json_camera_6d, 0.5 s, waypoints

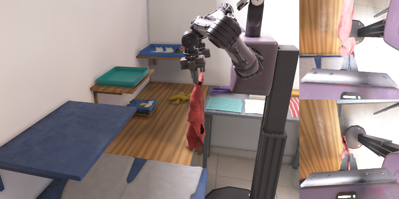R 320 -180 1539, 18 95 27, 94 -8 -34, 5. L 227 -93 1251, 23 88 42, 93 -7 -36, 3. Base. Camera 1624, -3 -92 -39
{"right": {"position": [0.320, -0.180, 1.539], "rotation": [0.300, -0.317, 0.900, 0.937, -0.079, -0.340], "gripper": 0.005}, "left": {"position": [0.227, -0.093, 1.251], "rotation": [0.282, -0.475, 0.833, 0.932, -0.071, -0.356], "gripper": 0.003}, "base": [0.000, 0.000, 0.000]}

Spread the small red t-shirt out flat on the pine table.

{"right": {"position": [0.321, -0.137, 1.556], "rotation": [0.299, -0.318, 0.900, 0.937, -0.080, -0.340], "gripper": 0.007}, "left": {"position": [0.228, -0.051, 1.269], "rotation": [0.282, -0.477, 0.832, 0.932, -0.071, -0.357], "gripper": 0.005}, "base": [0.000, 0.000, 0.000]}
